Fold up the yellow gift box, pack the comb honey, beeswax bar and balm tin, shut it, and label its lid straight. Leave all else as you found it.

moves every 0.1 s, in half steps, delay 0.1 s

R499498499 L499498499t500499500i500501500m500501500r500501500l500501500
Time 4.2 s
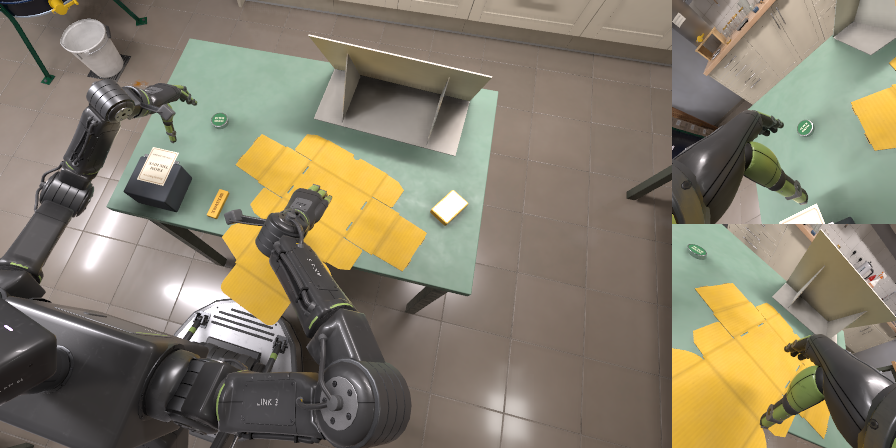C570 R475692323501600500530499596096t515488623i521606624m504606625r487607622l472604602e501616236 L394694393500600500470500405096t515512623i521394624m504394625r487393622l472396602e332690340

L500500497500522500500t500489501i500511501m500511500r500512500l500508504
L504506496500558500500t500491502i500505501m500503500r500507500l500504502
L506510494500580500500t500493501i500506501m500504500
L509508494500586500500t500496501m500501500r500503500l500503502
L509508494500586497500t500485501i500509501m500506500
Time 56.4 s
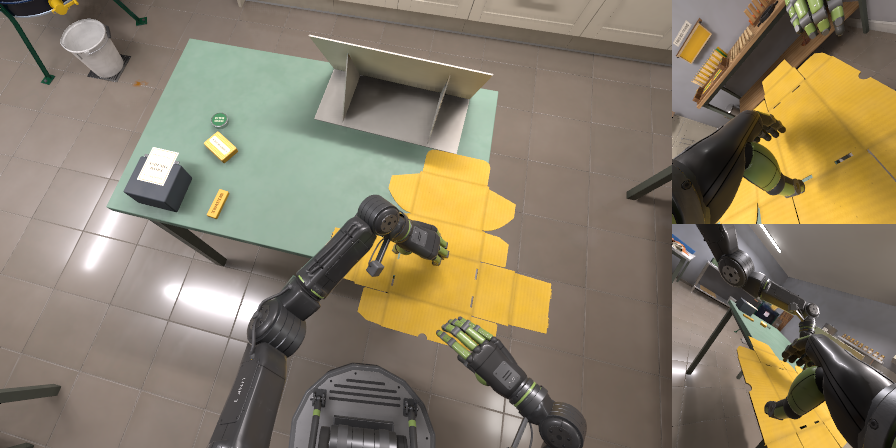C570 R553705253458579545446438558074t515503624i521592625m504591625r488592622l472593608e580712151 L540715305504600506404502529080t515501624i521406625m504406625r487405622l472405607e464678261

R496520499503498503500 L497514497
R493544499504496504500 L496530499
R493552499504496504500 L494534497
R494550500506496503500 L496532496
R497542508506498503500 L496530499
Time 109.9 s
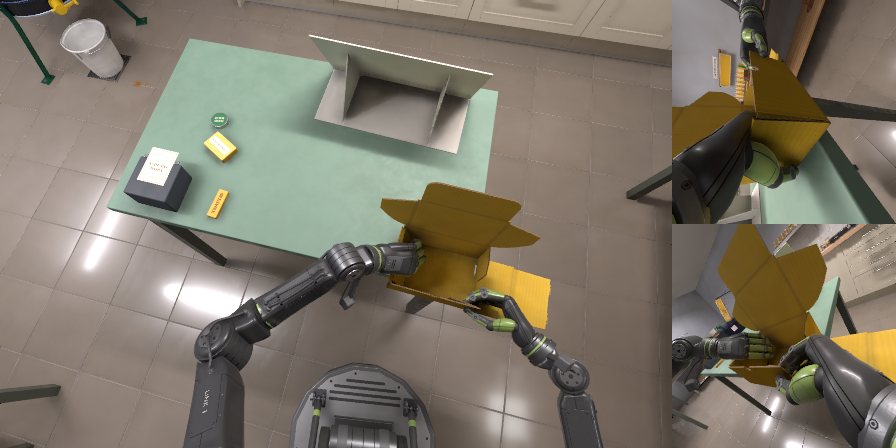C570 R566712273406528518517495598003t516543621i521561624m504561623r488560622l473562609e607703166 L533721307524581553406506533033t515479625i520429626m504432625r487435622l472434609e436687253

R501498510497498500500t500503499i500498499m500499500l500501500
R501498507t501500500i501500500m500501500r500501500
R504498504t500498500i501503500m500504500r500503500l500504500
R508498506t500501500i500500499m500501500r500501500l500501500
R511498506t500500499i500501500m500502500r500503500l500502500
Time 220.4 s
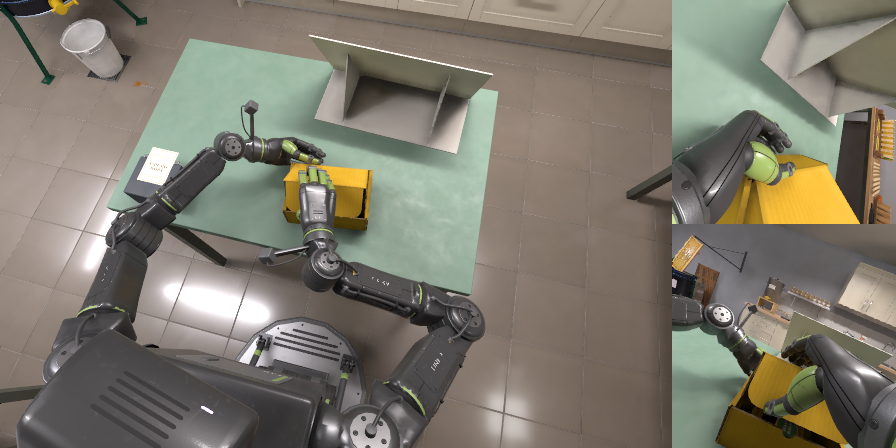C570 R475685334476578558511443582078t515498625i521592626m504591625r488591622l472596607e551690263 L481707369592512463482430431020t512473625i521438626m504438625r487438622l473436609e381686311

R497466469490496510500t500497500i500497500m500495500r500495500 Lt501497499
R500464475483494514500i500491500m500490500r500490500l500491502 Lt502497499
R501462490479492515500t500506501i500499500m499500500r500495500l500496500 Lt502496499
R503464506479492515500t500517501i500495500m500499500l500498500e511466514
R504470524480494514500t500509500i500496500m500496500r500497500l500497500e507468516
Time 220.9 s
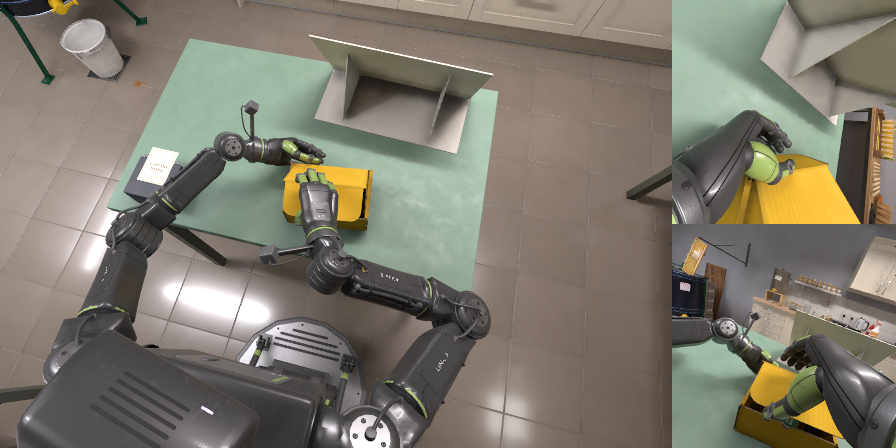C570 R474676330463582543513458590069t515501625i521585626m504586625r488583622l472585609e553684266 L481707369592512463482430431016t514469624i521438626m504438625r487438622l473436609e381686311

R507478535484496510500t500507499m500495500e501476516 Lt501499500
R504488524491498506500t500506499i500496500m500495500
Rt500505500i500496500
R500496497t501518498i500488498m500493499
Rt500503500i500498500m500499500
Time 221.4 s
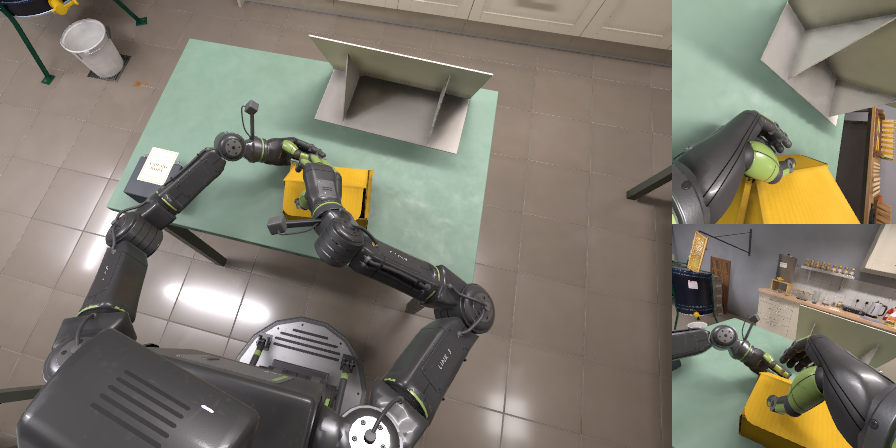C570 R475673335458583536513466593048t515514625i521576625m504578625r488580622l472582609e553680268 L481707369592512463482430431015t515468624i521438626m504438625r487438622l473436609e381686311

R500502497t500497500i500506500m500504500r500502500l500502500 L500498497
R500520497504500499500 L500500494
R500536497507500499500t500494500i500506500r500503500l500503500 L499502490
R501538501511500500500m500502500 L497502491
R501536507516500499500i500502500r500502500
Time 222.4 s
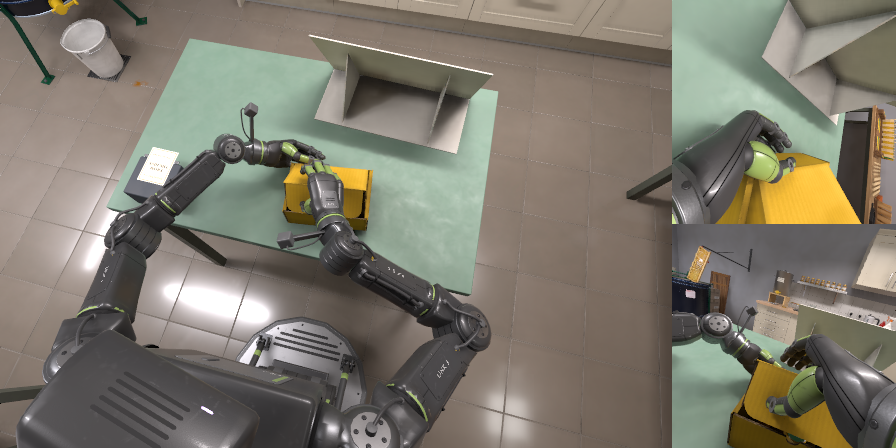C570 R476687340459578547512453588059t516509624i521583625m504583625r488584622l472586609e553691259 L481707368592512463482430431015t516467625i521438626m504438625r487438622l473436609e380687311

R503518523494502500500t499502500e497494508
R503510514496502501500 Lt498502500
hold
Rt499504500
Lt498502500
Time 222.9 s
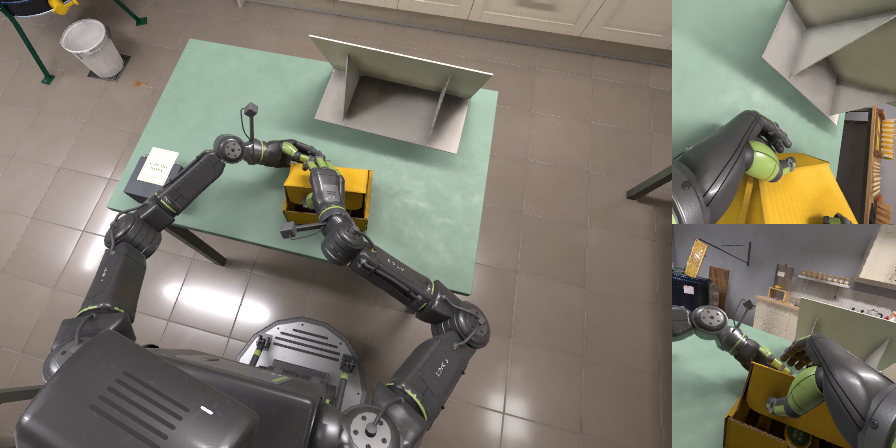C570 R476690343459579545513457589060t516508624i521583625m504583625r488584622l472586609e553690260 L481707368592512463482430431015t516467624i521438626m504438625r487438622l473436609e380687311

R499500499497500500500t498504500 Lt497502500
R500508497484498504500t498505500
R500516494473498507500 Lt497503500
R500518489476500504500
R499516484486500503500t499499500i500504500m500504500r500504500l501502500
R497516483479500504500t499498500m500505500r499504500
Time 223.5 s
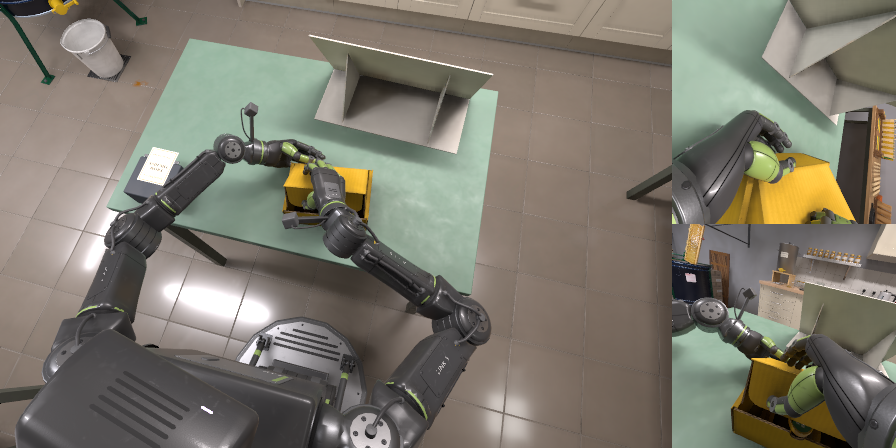C570 R476693342456584532513471595058t515510624i521583625m504583625r488585622l472586609e553688262 L481707368592512463482430431015t516468624i521438626m504438625r487438622l473436609e380687311

R496516484469500505500t500497500i500505500m500506500r499505500l500505499
R494514486474500505500t500496500 Lt497502500
R496514484486500506500t501496500i500502500m500502500l500502500
R497516486490498504500l500501500
R497518489493498501500m500499500r499497500
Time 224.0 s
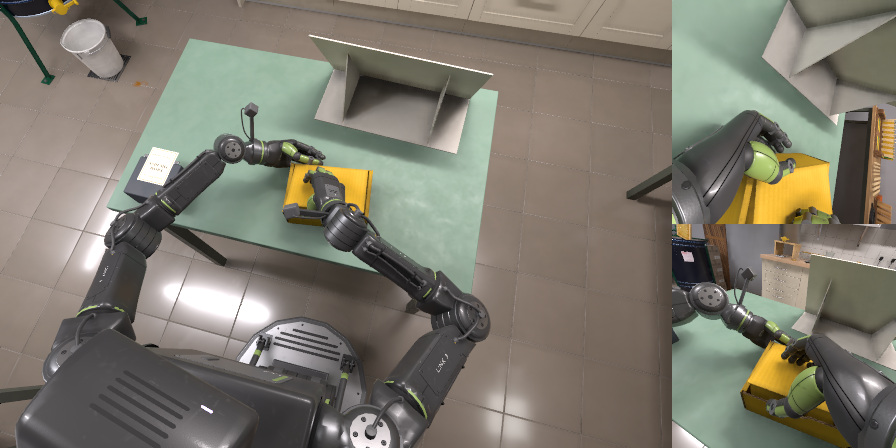C570 R475697337452586516514490598069t514505624i521589625m504590625r488594621l473591608e553687263 L481707368592512463482430431016t515469624i521438626m504438625r487438622l473436609e380687311

R497512491496500501500r499495501 Lt498501501
Rr499493501
Rr499493501
Rr499492501 Lt499500500
Rr499491501
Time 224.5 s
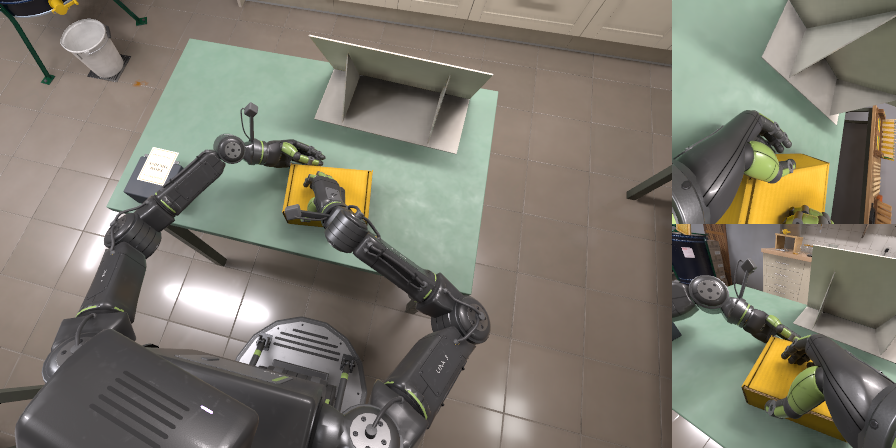C570 R475699337452586514514492599070t515504624i521589625m504589625r488594621l473591608e553688263 L481707368592512463482430431017t514470625i521438626m504438625r487438622l473436609e380687311

R497496497 L493492501t499499500
R497474497r499491500 L460468514
R499448499 L426444525506502500500t500506500i500494500m500494501r500494500l500493500
R497420497r500501500 L414444521521506499500t501506499m500494500
R497414497r500505500e500452534 L418454508540510495500t502505499m500495500
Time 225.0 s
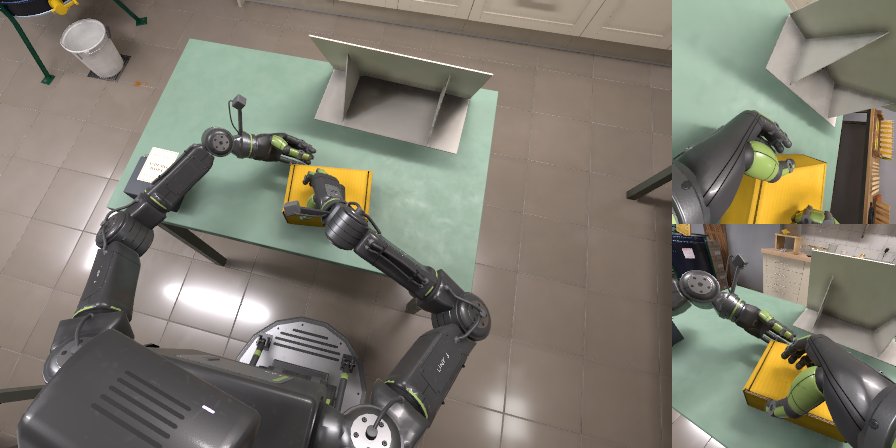C570 R475692337451586513514493599070t515504624i521589625m504589625r487585622l473591608e553683267 L470700371592514463481433428022t513472625i521435626m504435625r487435622l473432609e372683310

R500446497 L421468494558516493500
R501482499 L424476482574520492500e440516461
Rr501501500 L425480478579522492500
L427480477579522492500
L427482477581522491500
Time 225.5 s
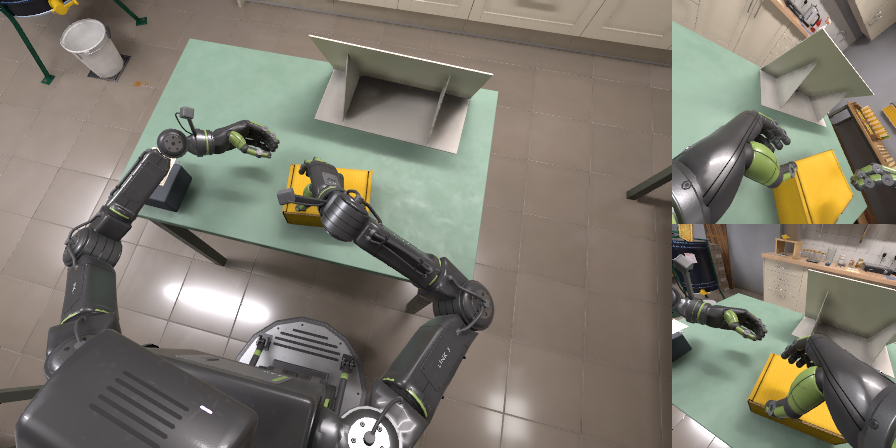C570 R475682336451586513514493599070t515504624i521589625m504589625r487590622l473591608e553679269 L448693369587532462464488407028t515475624i521432626m504432625r487432622l473429609e356688299

L427482477581522491500
L427482477579522492500
L427482474579524492500
L427484474581524491500
L427484474581522491500
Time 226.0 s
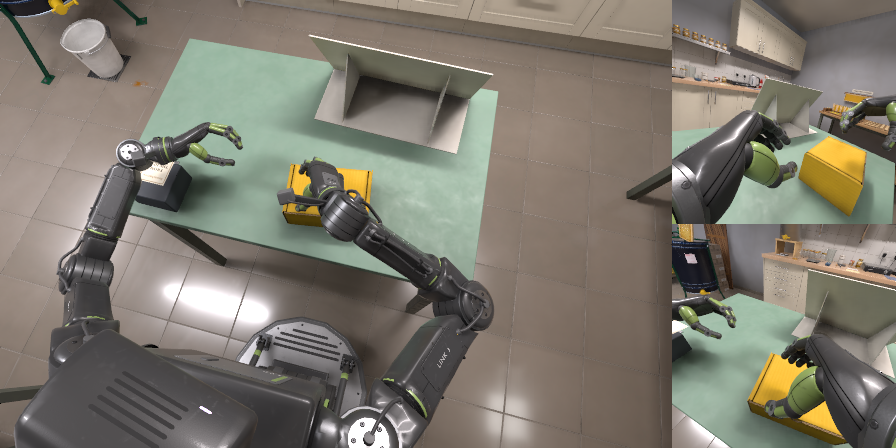C570 R475682337451586513514493599070t515504624i521589625m504589625r488590622l473591608e553679269 L427689363584550477449555434028t515475624i521432626m504432625r487432622l473429609e353696289

L427484474579522492500e500504497
L427486474581524494500e500494506
L425486475581524494500e503490511
L434486478572522494500e503488514
L463492486541514496500e503492511
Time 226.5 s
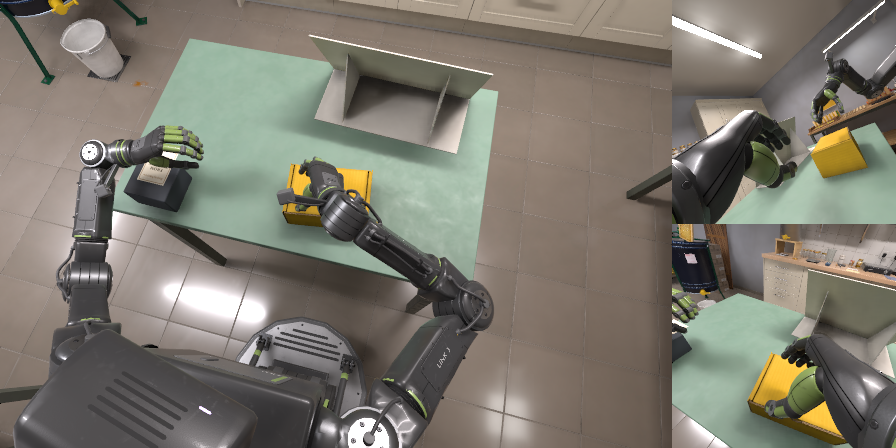C570 R475682337451586513514493599070t515504624i521589625m504589625r488590622l473591608e553679269 L407686358585553499447585495028t515475624i521432626m504432625r487432622l473429609e352696289

L492496494513506499500e503496506
hold
hold
L503498497
hold
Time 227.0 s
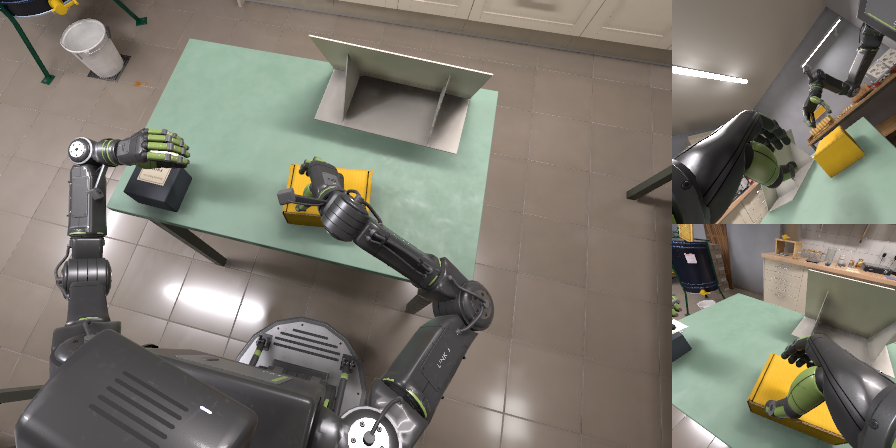C570 R475682337451586513514493599070t515504624i521589625m504589625r488590622l473591608e553679269 L402685357586551503449585514028t515475624i521432626m504432625r487432622l473429609e352695290

R501498496 L503498497
L504498496
R503498497
hold
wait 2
B499501499
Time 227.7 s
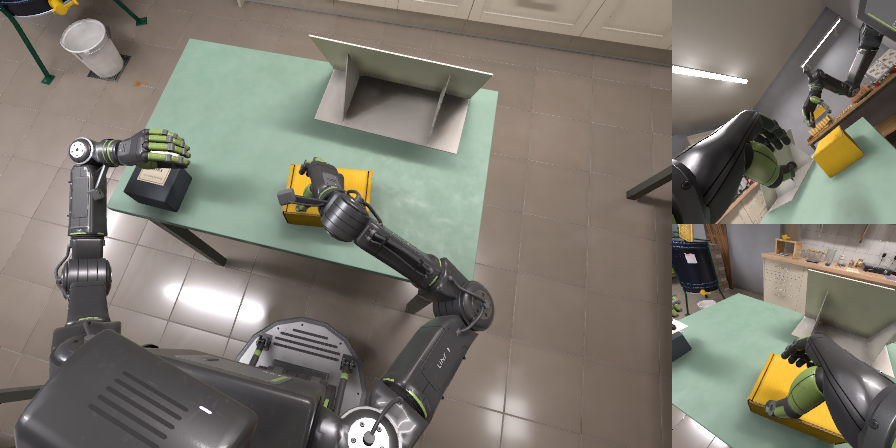C570 R475682336451586513514493599070t515504624i521589625m504589625r488590622l473591608e553679269 L403685357586551503449585514028t515475624i521432626m504432625r487432622l473429609e353695290

B498504496
B496508492
B494512489
B491516485
B489520481
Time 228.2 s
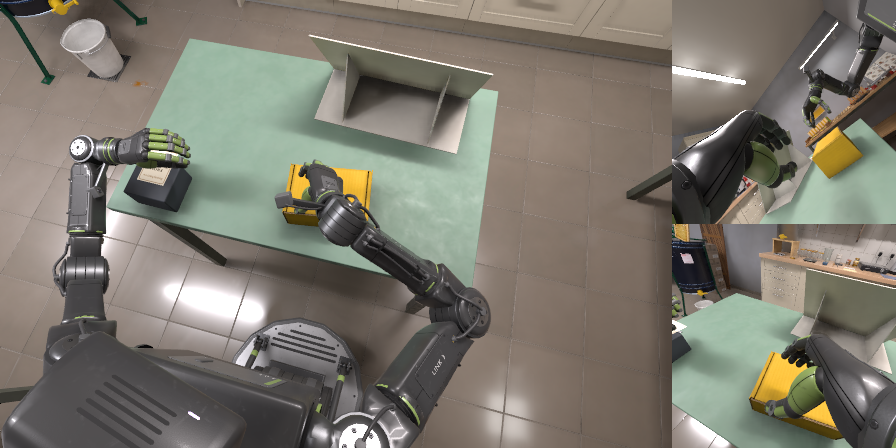C570 R474682334452586515518493598070t515504624i521589625m504589625r488590622l473591608e549679264 L402685357586551500450585516028t515475624i521432626m504432625r487432622l473429609e349695292

B488524477
B486528474
L500498500 B484532471
B482535468
B481538464
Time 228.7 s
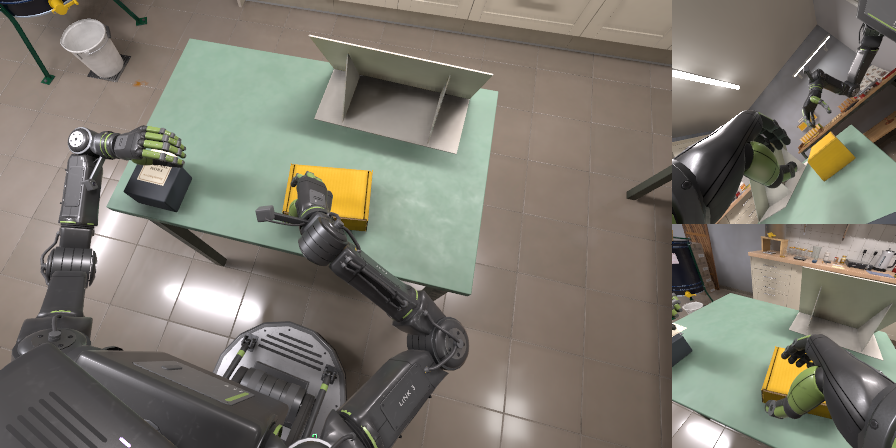C570 R468682328453586519527493596070t515504624i521589625m504589625r488590622l473591608e539679253 L399685357586551492451585520028t515475624i521432626m504432625r487432622l473429609e342695297

B479541461
B478544458
B477548456
B475551453
B474553451
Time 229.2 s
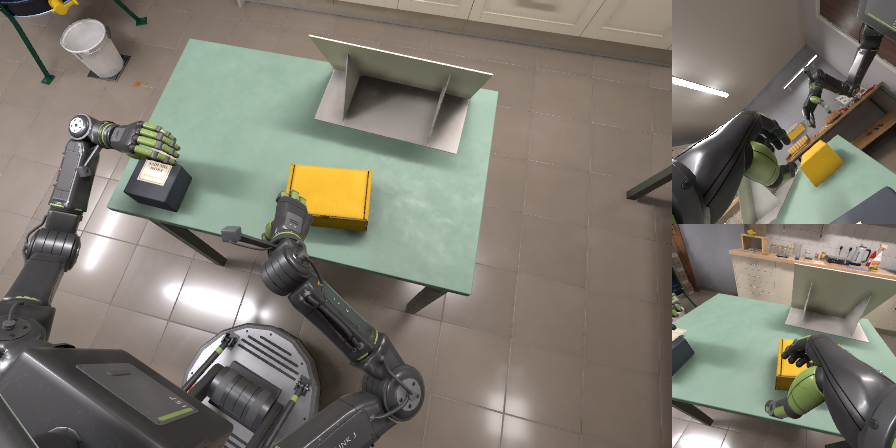C570 R457682318457586527543493590070t515504624i521589625m504589625r488590622l473591608e511679230 L394685359583551477456585528028t515475624i521432626m504432625r487432622l473429609e326695310

B473555449
B472557447
B472560444
B471562443
B470563442
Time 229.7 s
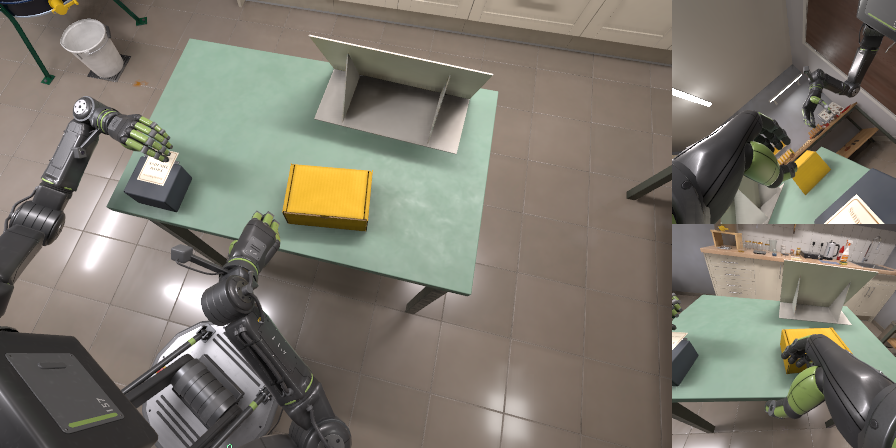C570 R442682308464586536561493579070t515504624i521589625m504589625r488590622l473591608e476679212 L389685361576551460463585537028t515475624i521432626m504432625r487432622l473429609e312695329

B469564441
B469565439
B469566439
B469566439
B469566439
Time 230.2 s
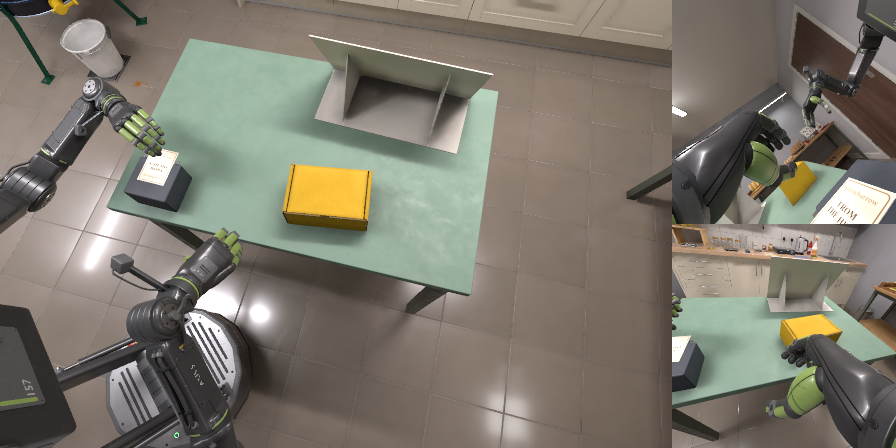C570 R422682302473586543578493562070t515504624i521589625m504589625r488590622l473591608e433679200 L383685366565551444472585545028t515475624i521432626m504432625r487432622l473429609e301695352

B469567438
B469566438
B469566439
B469565440
B469564441
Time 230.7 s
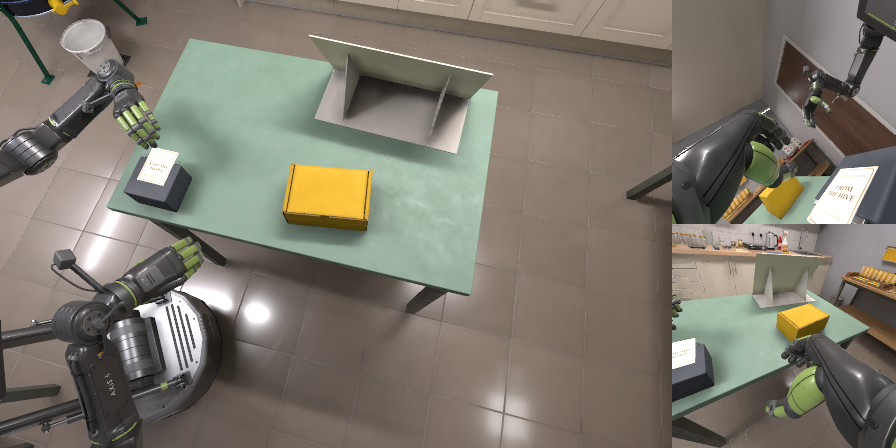C570 R402682300484586548590493542070t515504624i521589625m504589625r488590622l473591608e389679198 L379685372550551430484585550028t515475624i521432626m504432625r487432622l473429609e296695377

B470563442
B471561443
B472559445
B472557446
B473555448
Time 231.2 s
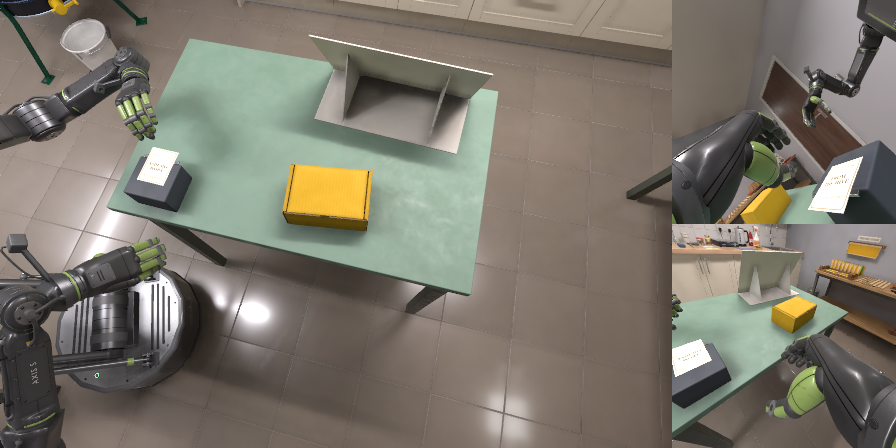C570 R384682303495586550597493522070t515504624i521589625m504589625r488590622l473591608e348679206 L377685378533551421495585552028t515475624i521432626m504432625r487432622l473429609e297695401

B474553451
B476551454
B477548456
B478544458
B479541461
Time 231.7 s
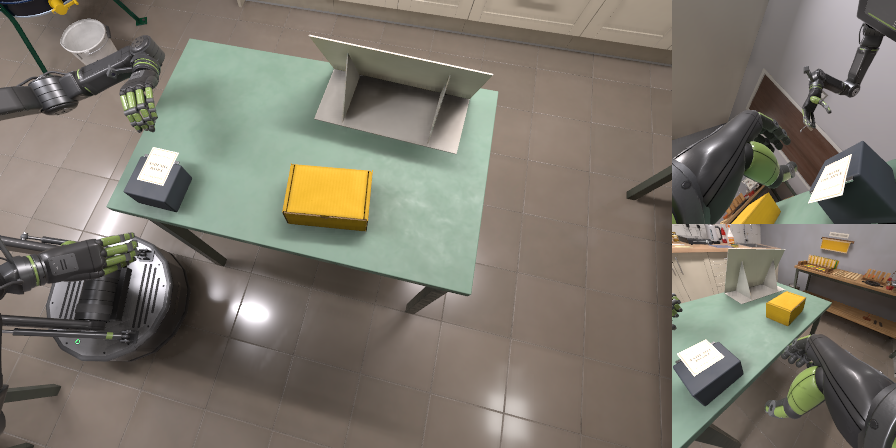C570 R370682308503586550600493506070t515504624i521589625m504589625r488590622l473591608e323679217 L376685383520551416503585553028t515475624i521432626m504432625r487432622l473429609e301695417

B481538465
B483534468
B485531471
B486527474
B487524478
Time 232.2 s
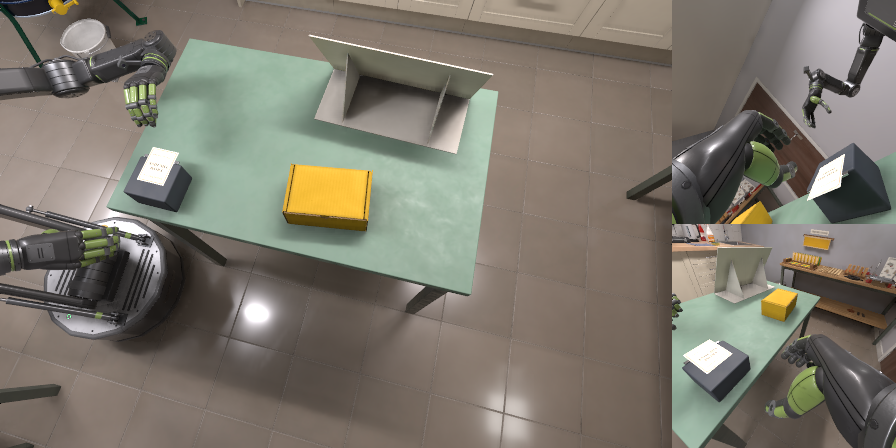C570 R360682313510586549599493492070t515504624i521589625m504589625r488590622l473591608e298679231 L376685386508551414511585552028t515475624i521432626m504432625r487432622l473429609e307695432

B489520481
B492516485
B494511489
B496507493
B498504496
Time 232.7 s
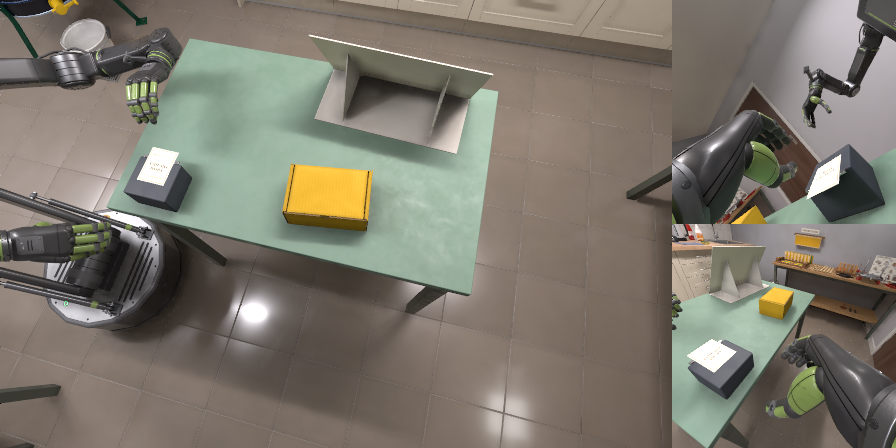C570 R356682316513586549599493487070t515504624i521589625m504589625r488590622l473591608e290679237 L376685388504551414513585551028t515475624i521432626m504432625r487432622l473429609e309695438

hold
hold
L497504500
L500542503493502501500
L504580504484502504500
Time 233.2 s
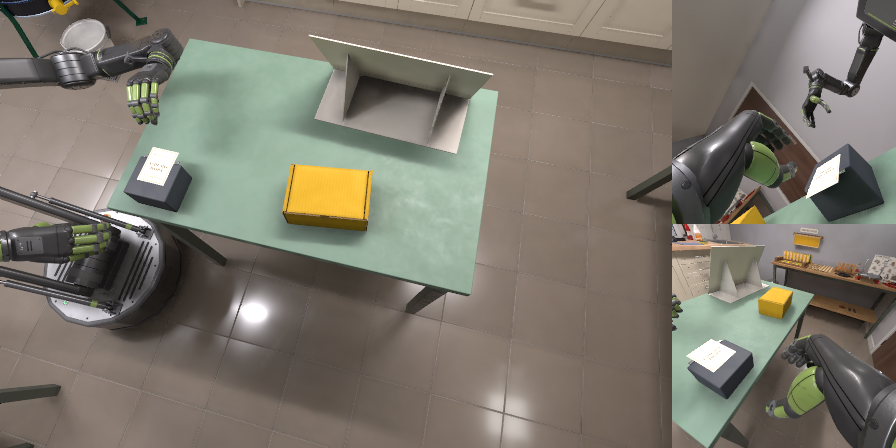C570 R356682316513586549599493486070t515504624i521589625m504589625r488590622l473591608e290679237 L376689388503549413513586549028t515475624i521432626m504432625r487432622l473429609e309696436

L504584496486502503500
L500568483493502501500
R497498497 L499544473
L497526466500500500500
L497512463
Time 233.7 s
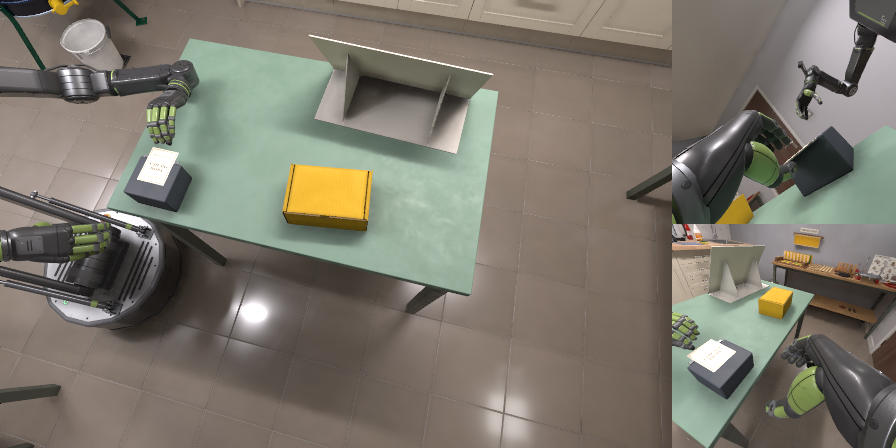C570 R356682316513586549599493486070t515504624i521589625m504589625r488590622l473591608e290679237 L377706383501542409512590542028t515475624i521432626m504432625r487432622l473429609e311701428

L497504466t500496500i500506499m500505500r500505500l500505500
L496500479
Lt500496500i500506500m500505500r500505500l500505500
Lt500497500i500504500m500505500r500505500l500504500
Lt500497500i500504500m500505500r500505500l500504500
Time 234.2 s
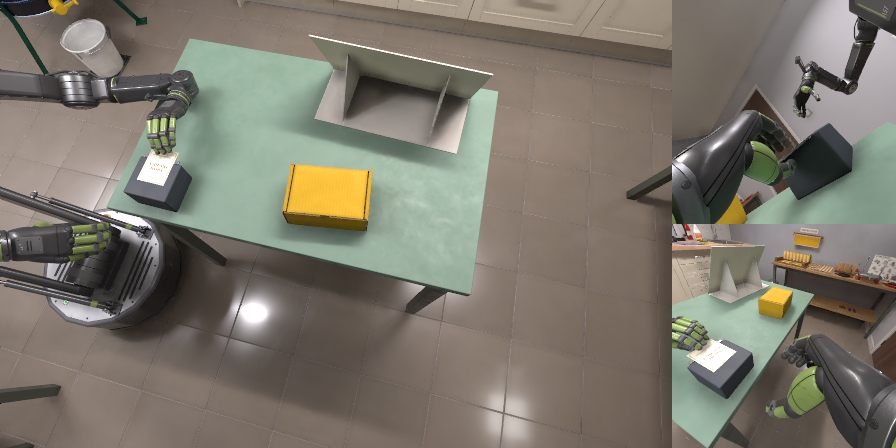C570 R356682316513586549599493486070t515504624i521589625m504589625r488590622l473591608e290679237 L377707379501542409512590542017t515470624i521439625m504438625r487438622l473435609e310703427

Lt500497500i500505500m500505500r500505500l500504500
Lt500497500i500504500m500505500r500505500l500504500
Lt500497500i500504500m500505500r500505500l500504500
Lt500496500i500505500m500505500r500505500l500504500
Lt500502500i500505500m500505500r500505500l500504500
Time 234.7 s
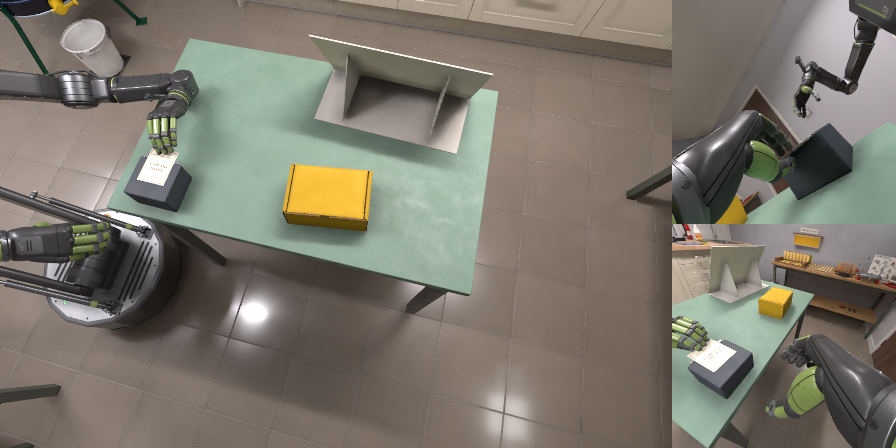C570 R356682316513586549599493486070t515504624i521589625m504589625r488590622l473591608e290679237 L377707379501542409512590542006t515466624i521445626m504446625r487446622l473441609e310703427

Lt499500500i500501500m500501500r500505500l500507500
L499498499t500496499i499502499m500500499l500506500
hold
Lt501494499i500504499m500502500r500502500l500503500
Lm500502500
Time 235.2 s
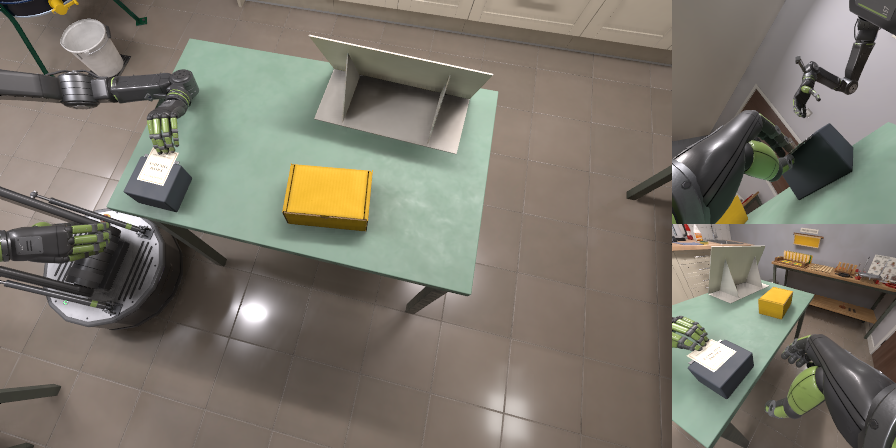C570 R356682316513586549599493486070t515504624i521589625m504589625r488590622l473591608e290679237 L377707379501542409512590542001t515463624i521446626m504447625r487451622l473449609e310703427

Ll500502500
Lr500501500
L499498499
L500494508
L503488517
L505478528497500500500t499496499i499505498m500503499r500501500l500501500
L508470537493498501500
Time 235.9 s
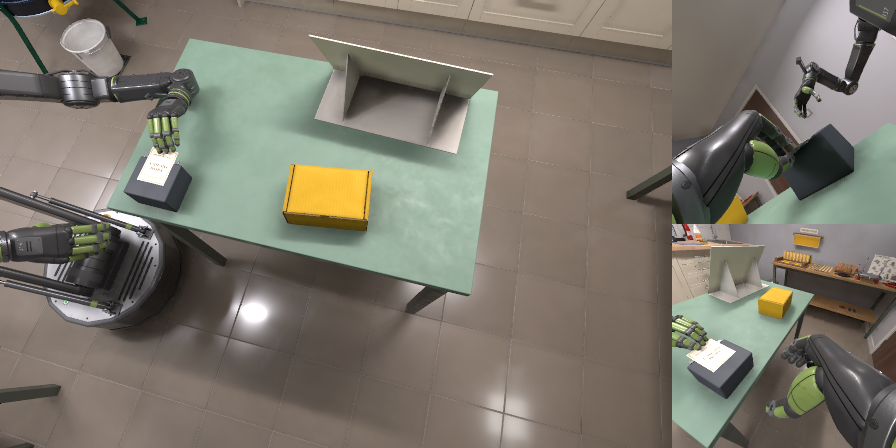C570 R356682315513586549599493486070t515504624i521589625m504589625r488590622l473591608e289679237 L377705380501542409512590542000t517462624i521447626m504448625r487452622l473450609e311701427

L507460538491498503500e511482514
L505452528490500504500e510480513
L504426521487502504500e508482511
L501412513486500503500t500496499i500502500
L499440504490500501500
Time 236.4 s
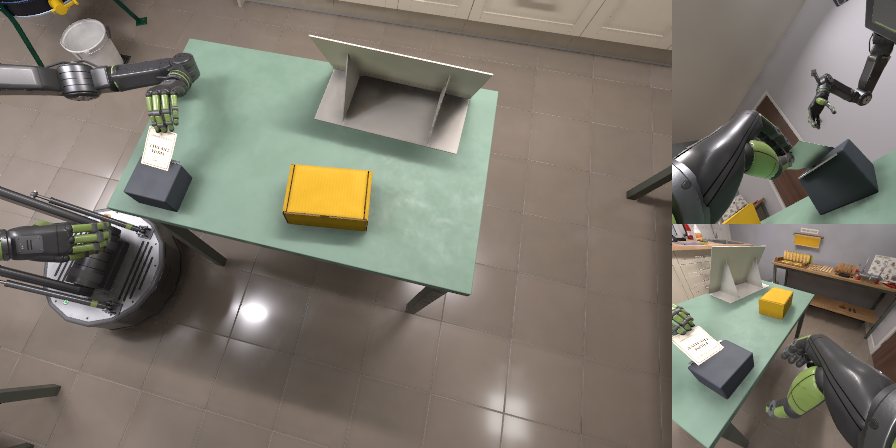C570 R356682316513586549599493487070t515504624i521589625m504589625r488590622l473591608e290679237 L380690389500533406509594533000t516461624i521448625m504449625r487453622l473451609e313697431

L497478500
hold
hold
hold
Le500492511
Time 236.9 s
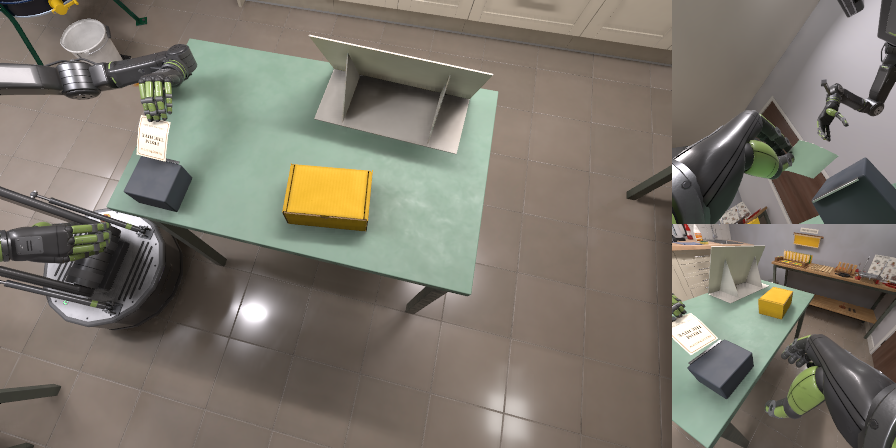C570 R356682316513586549599493486070t515504624i521589625m504589625r488590622l473591608e290679237 L380685389500530405509595530000t516461624i521448626m504449625r487453622l473451609e313697431

Le498488518
R500498492497494500500t500508500i500491500m500492500r500492500l500492501 L493496490500496500500
R506500469487474496500t500512500i500488500m500488500r500488500l500488501 L479492459500486500500e458538502
R509502446480458491500t500512500i500488500m500488500r500488500l500488500 L467488432499478499500e434564492
R510502434477448491500t500511500i500495500m500490500r500490500l500491499 L460486416499472499500e424564488
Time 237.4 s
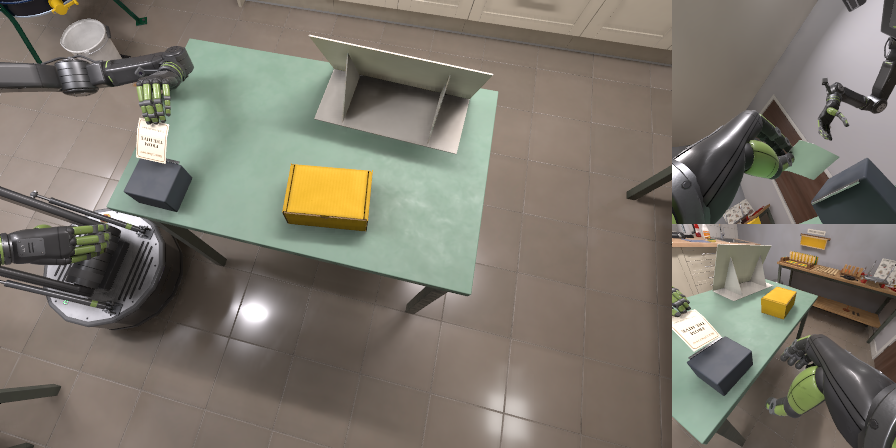C570 R357683311508589544600491500052t515513624i521580625m504580625r488581622l473581610e287676233 L378685383506530405506595530000t516461624i521448626m504449625r487453622l473451609e304703433

R512504427473440490500t500503500i500495500m500495500r500495500l500497500 L454484405499466499500e417560487
R516504420469432488500t500502500i500496500m500497500r500496500l500498500 L450482395499462499500e415556482
R518508415466428488500t500499500i500499500m499500500 L446482388497462500500e420550475
R516506417466426486500t500507499i500497500m500498500 L446480385497462500500e432534482
R513506419468428487500t500501500i500499500m500501500 L447482389497462497500e451520490
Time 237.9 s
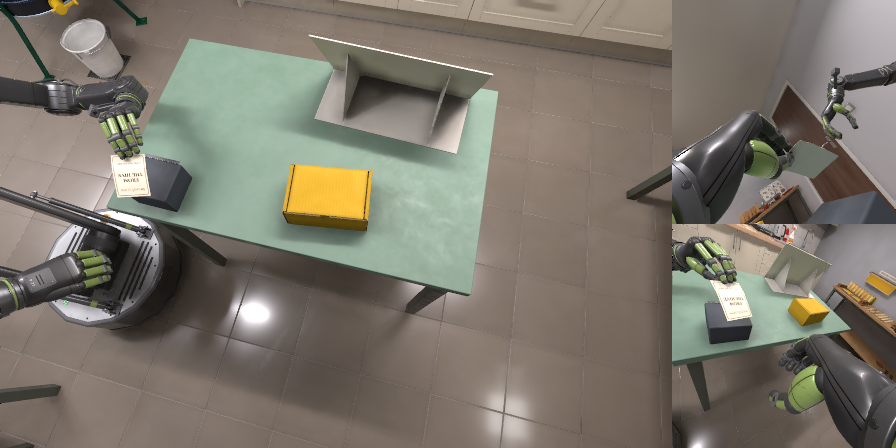C570 R361685289497598519580491560040t515519624i521574625m504573625r488573622l473575609e285668228 L366681355538529412496595530000t516461624i521448626m504449625r487453622l473451609e283716429

R512506427469434488500t500507499i500495499m500498500 L453484398497464497500e477504503
R506504452479456493500t500499500i500501500m500500501 L462486422499472499500e508486523
R502500482492482497500i500501500m500499500 L474484445499482499500t499496499i500503499e549456550
L479486459497488497500e580428567
L482490467497488497500
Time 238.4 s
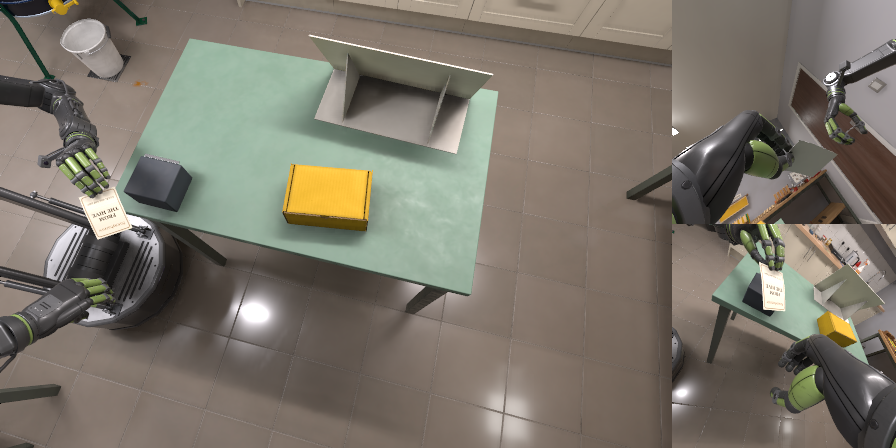C570 R364686275500600500549500587035t515522624i521572625m504572625r488573622l473575609e289664230 L357677333559527424491596526000t516461624i521448626m504449625r487453622l473451609e290708438

L486498469500484500500
L482496464500486500500
L474490445500482500500
L461486412499470499500
L453490395499462499500
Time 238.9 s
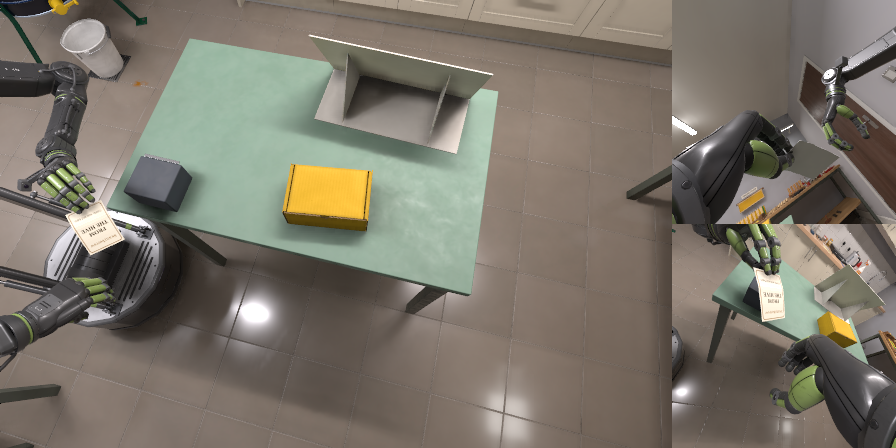C570 R364686275500600500549500587036t515521624i521572625m504572625r488573622l473575609e289664230 L352675321571526435487596524000t516461624i521448626m504449625r487453622l473451609e302708427

L451498402500458500500
L459520442500452500500
L472556500499444499500
L480560528499452499500
L490530521499478499500
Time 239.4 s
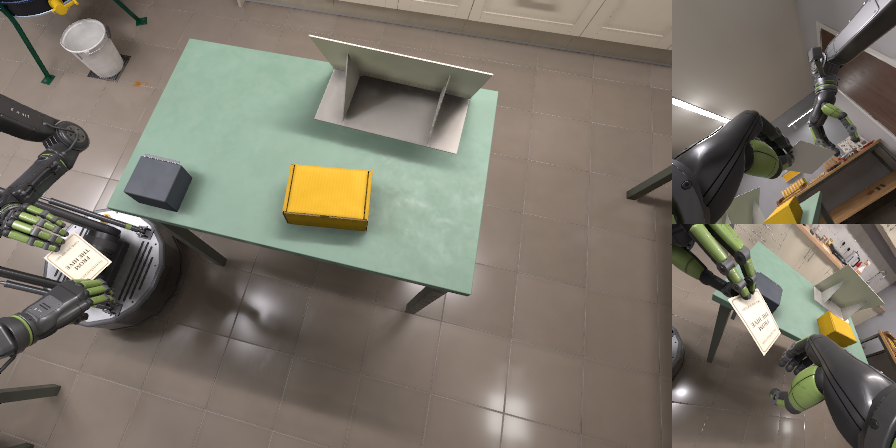C570 R364686274500600500549500587036t515521624i521572625m504572625r488573622l473575609e289664230 L342683308593526472478596515000t516461624i521448626m504449625r487453622l473451609e288723397

hold
hold
hold
hold
hold
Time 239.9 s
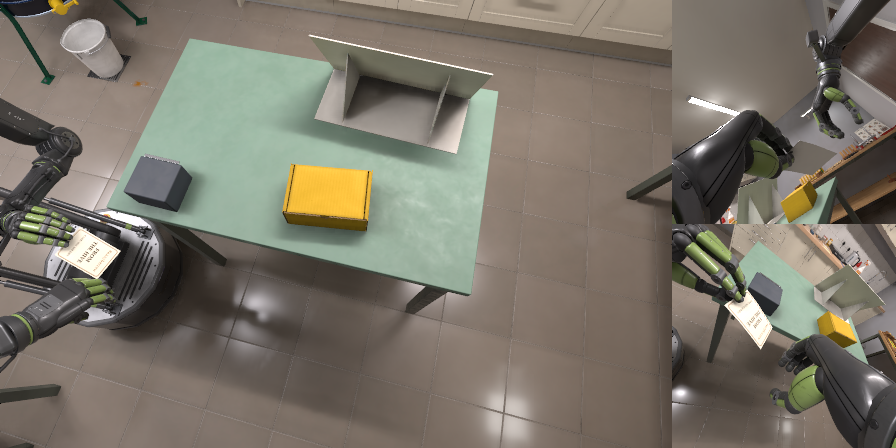C570 R364686275500600500549500587036t515521624i521572625m504572625r488573622l473575609e289664230 L342685309594525477478597513000t516461624i521448626m504449625r487453622l473451609e288724397

R499498504 L500498506
R500498506
L499498504
hold
hold
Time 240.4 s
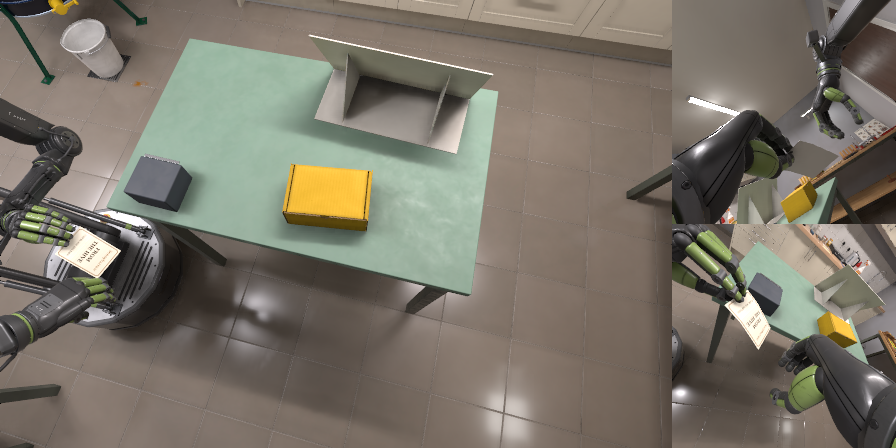C570 R364686275500600500549500587036t515521624i521572625m504572625r488573622l473575609e289664230 L342685310594525477478597513000t516461624i521448626m504449625r487453622l473451609e288724397

hold
B500499501
B501496503
B503493506
B505490509
B506486512
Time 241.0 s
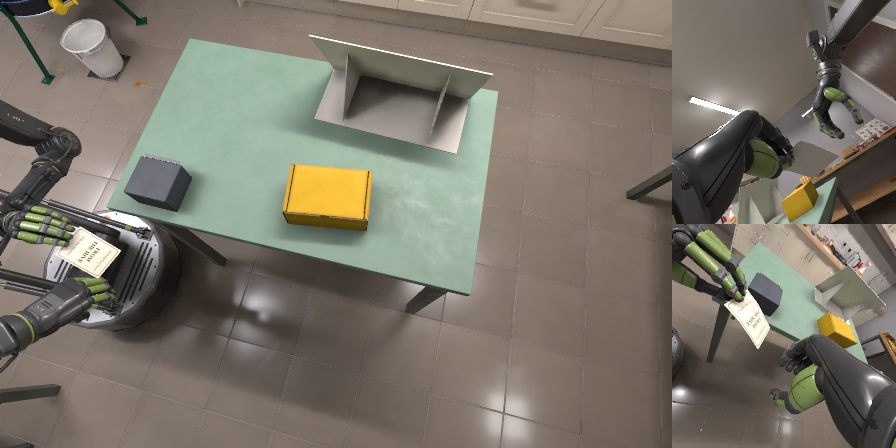C570 R365686275500600500548500588036t515521624i521572625m504572625r488573622l473575609e290664229 L343685309594525478477597513000t516461624i521448626m504449625r487453622l473451609e287724396

Lt498495498m501503499 B507483515
B508480518
B509477520
L499498501 B510474523
R497498500 B512471525
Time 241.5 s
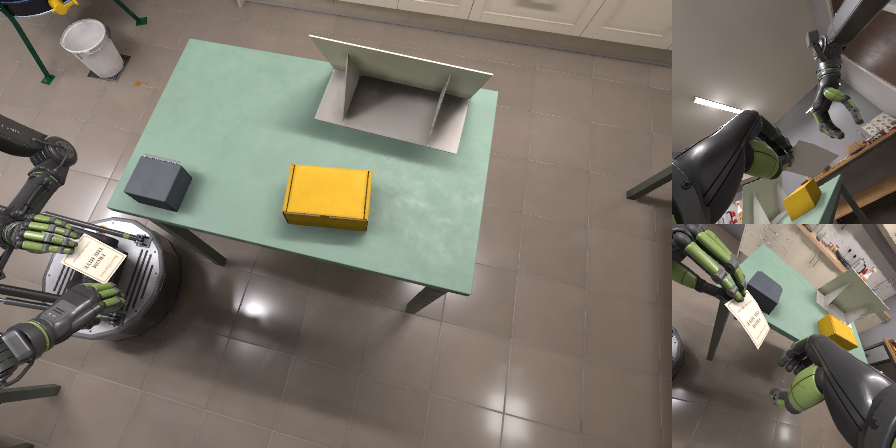C570 R372686271500600500541500591036t515521624i521572625m504572625r488573622l473575609e301664220 L347685304596525485476597511000t515461624i521448626m504450625r487453622l473451609e285724386

B513468528
B514466530
B515463533
B517460535
B518458537
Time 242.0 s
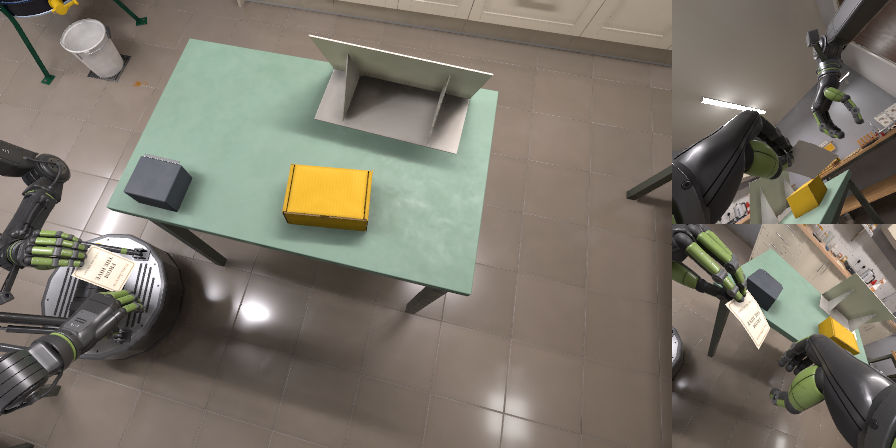C570 R383686267500600500530500596036t515521624i521572625m504572625r488573622l473575609e320664207 L355685296597525497475597508000t515461624i521448626m504450625r487453622l473451609e283724370

B519456540
B520453542
Lt500495499m500502500 B521451544
B522449545
B523447547
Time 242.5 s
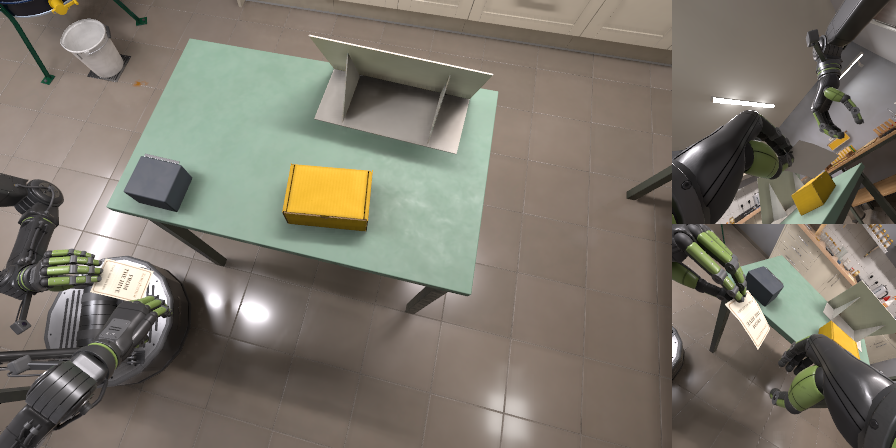C570 R400686263500600500513500599036t515521624i521572625m504572625r488573622l473575609e347664194 L367685288596525513474597504000t515461624i521448626m504450626r487453622l473451609e284724349

B524445549
B525443551
B526442552
B526440553
B527439555
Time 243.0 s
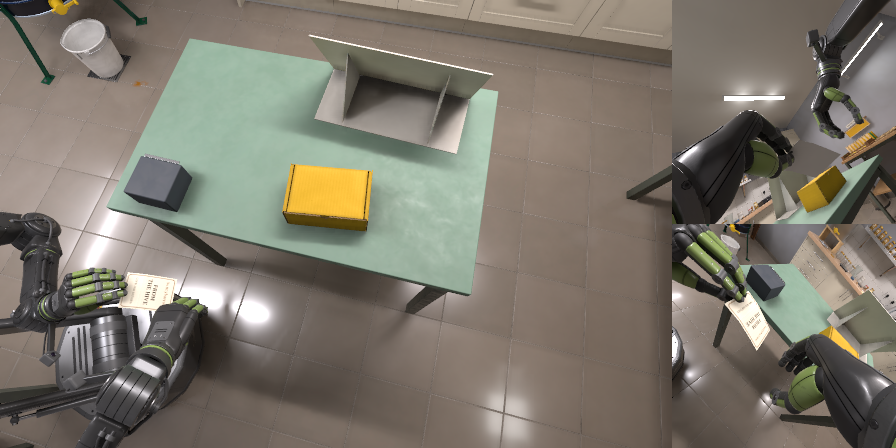C570 R420686262500600500494500600036t515521624i521572625m504572625r488573622l473575609e382664184 L383685280592525532474597499000t515461624i521448626m504450626r487453622l473451609e290724323

B528438556
B528437556
B528436557
B529435558
B530434559
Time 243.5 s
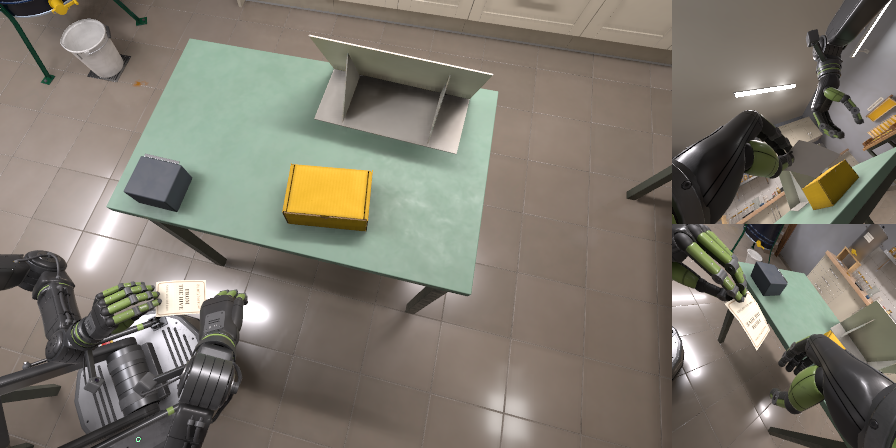C570 R442686266500600500472500596036t515521624i521572625m504572625r488573622l473575609e422664182 L402685275582525551475597493000t515461624i521448626m504450626r487453622l473451609e302724297

Lt500495498m500503498 B530434560
B530434560
B530434559
B529433559
B529434559
